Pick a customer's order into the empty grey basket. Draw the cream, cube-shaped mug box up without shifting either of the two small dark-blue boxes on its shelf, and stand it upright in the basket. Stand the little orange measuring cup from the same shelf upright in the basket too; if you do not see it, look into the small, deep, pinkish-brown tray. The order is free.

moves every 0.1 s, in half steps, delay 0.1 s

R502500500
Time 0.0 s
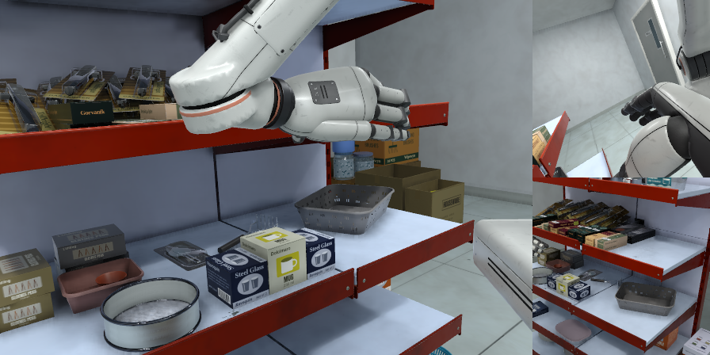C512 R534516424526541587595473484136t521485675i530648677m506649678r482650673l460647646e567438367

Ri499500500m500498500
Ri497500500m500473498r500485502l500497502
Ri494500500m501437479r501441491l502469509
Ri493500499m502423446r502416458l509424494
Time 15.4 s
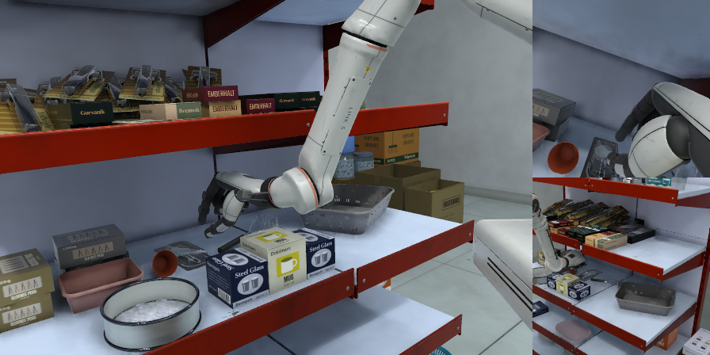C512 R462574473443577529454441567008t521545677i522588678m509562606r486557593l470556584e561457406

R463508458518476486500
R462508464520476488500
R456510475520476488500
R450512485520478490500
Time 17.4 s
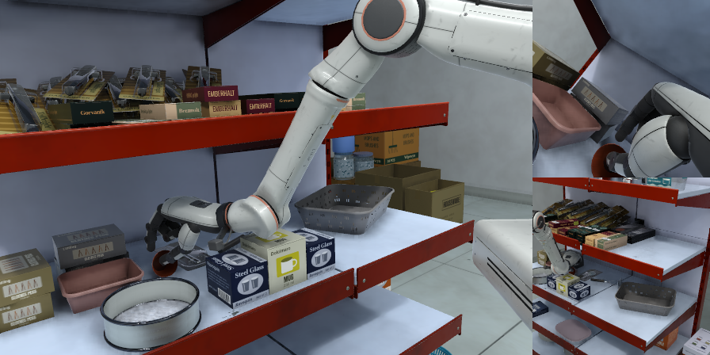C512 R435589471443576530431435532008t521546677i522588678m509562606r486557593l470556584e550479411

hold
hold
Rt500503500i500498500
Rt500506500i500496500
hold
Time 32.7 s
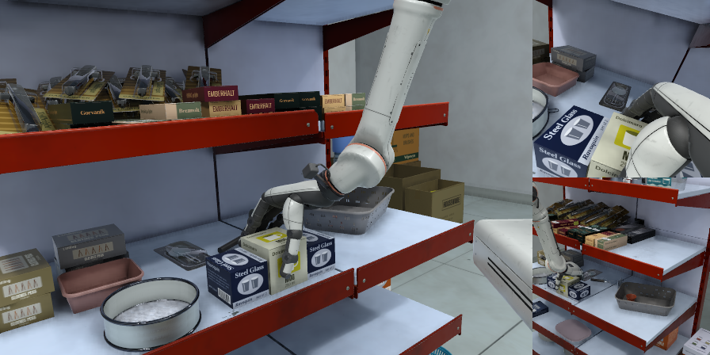C512 R496585454459591491442481579123t522496677i530640679m506639678r482639673l461640650e578442405

Rt500505500i500507498m500495500r500495500l500502499
Rt499500500m500495500r500495500l500501500
Rm500495500r500495500l500499500
Rt500499500m500495500r500495500l500501500
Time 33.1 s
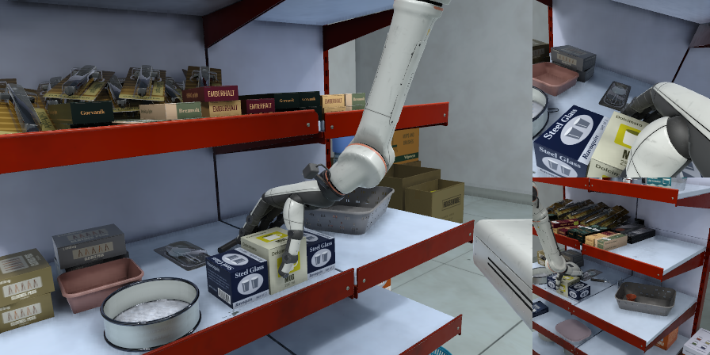C512 R496585454459591491442481579121t521498676i530647678m506633678r482632672l461639650e578442405

Rm500495500r500495500l500501500
Rm500495500r500495500l500499501
Rm500495500r500495500l500498501
Rm500495500r500495500l500496502
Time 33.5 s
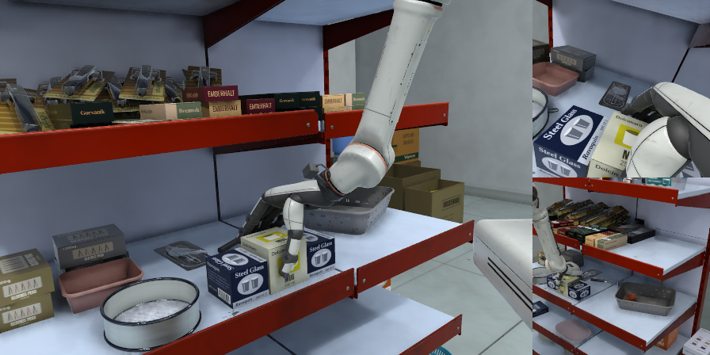C512 R496585454459591491442481579118t521497676i530647677m506626678r483626672l461638650e578442405

Rm500495500r500495500
Rm500495500r500495500l500497501
Rm500495500r500495500l500496502
Rm500495500r500495500
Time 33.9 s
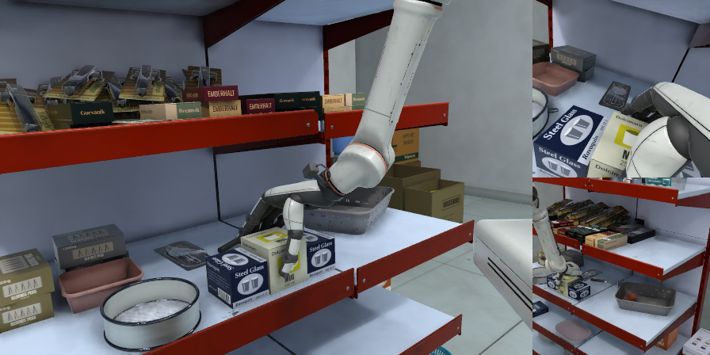C512 R496585454459591491442481579115t521498676i530647677m506620678r483620672l461634652e578442405

Rm500495500r500495500l500497501
Rt500504501i500499501m500499500r500510500l500497501
Rt500511501i500495501m500499499
Rt500518501i500492502m500498499
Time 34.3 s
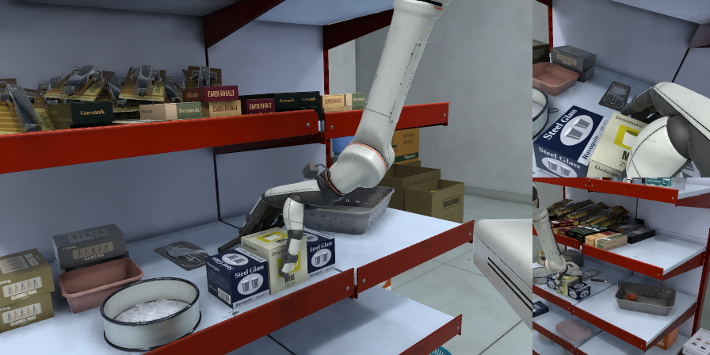C512 R497585454459591491442481579111t522499677i530644678m506618678r483625673l460631653e578442405

Rt500519501i500493502m500495499
Ri500493502m500491499r500497500l501498501
Rm500490499r500497500l501497501
Rt498514500l501496502
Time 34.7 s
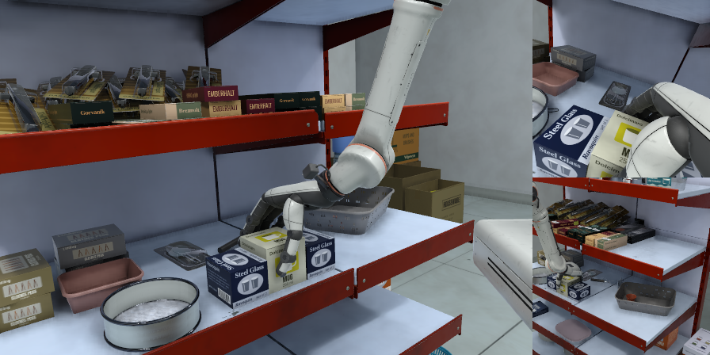C512 R496585454459591491442481579103t523504677i530636680m505620678r483626672l460632653e578442405

Rt497514500l501497501
Rl502497501
Rt496516500m501492499
R502492500
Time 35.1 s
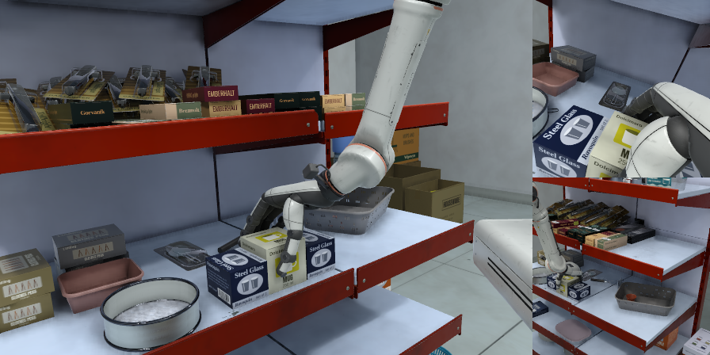C512 R496585454459591491442481579103t524502677i530635681m505618678r483625672l460630654e578442405

R500486500
R500478500t496516500l502498500
R502478498
R502484498t496516500l502498501
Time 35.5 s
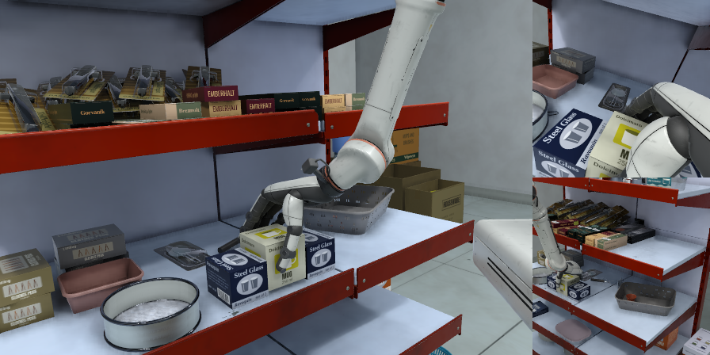C512 R496582454459591491442481579103t523503677i530635681m506618678r483625672l461629654e579441404

hold
hold
Rt498516501i500499500m500489499r500497500l501498501
R504494500
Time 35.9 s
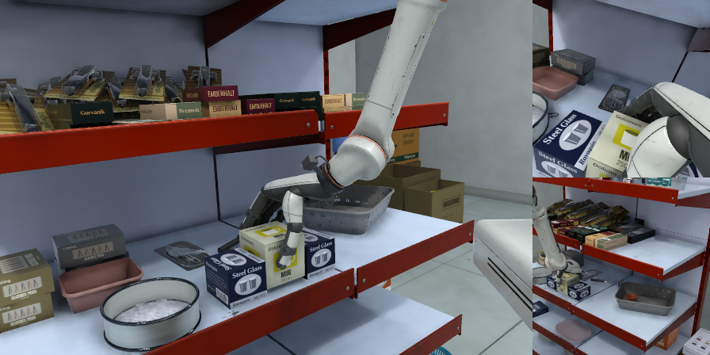C512 R496581454459591491442481579102t521504677i530635681m506620678r483624672l461629654e580440404

R504490500500498500500i500499500r500498500
R506486502502496500500r500502500l501499500
R506478502502496500500
R504470500500498500500
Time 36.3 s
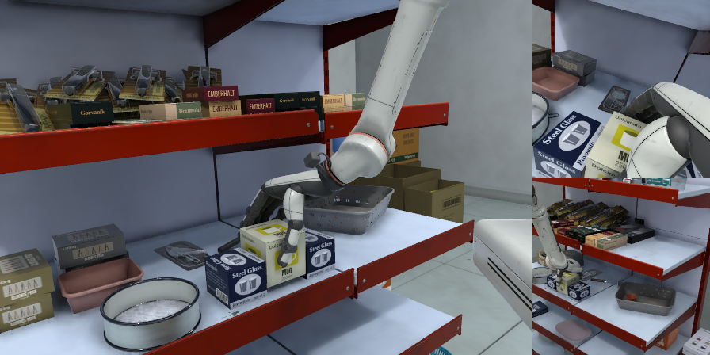C512 R497579455459591491440481578102t522503677i530634681m506618678r483624672l461627655e582438403

R502462496t497518500m500492499r500499500l501501500
R504458494
R506454492
R508454492t498516500m501489498l501498501
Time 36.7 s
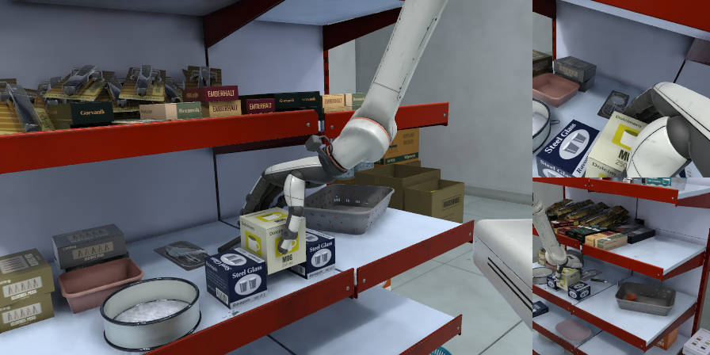C512 R497572454459591491440481578101t521504677i530634681m505619679r483624672l460629654e585435400

R508460490
R508466490
R508476492m501490498l501500500
R506484496
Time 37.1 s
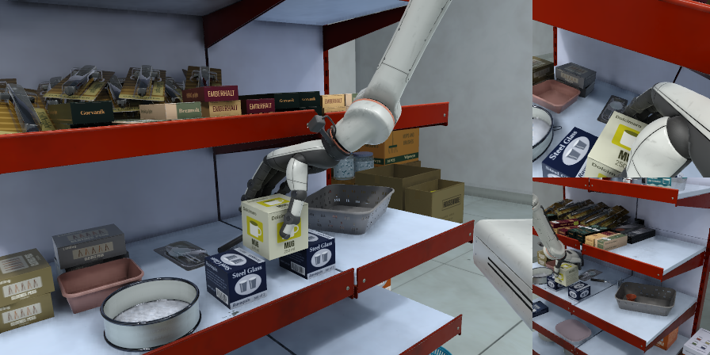C512 R499564452459591491440481577101t522504677i530634681m506618678r483623672l460628655e592430393

R504490498
hold
hold
hold
hold
